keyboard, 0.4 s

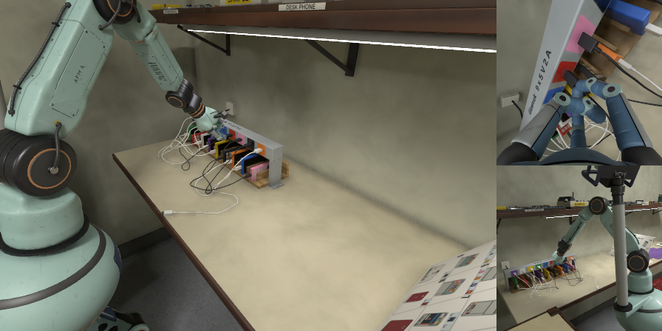R -94 405 1023, 51 76 41, -62 65 -43, 10, tips 0 29 103, 6 -1 142, -5 0 142. Base. Camera 536, 0 46 89, 100 -1 0

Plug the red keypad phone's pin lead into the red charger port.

> d7 r1 w6 z4
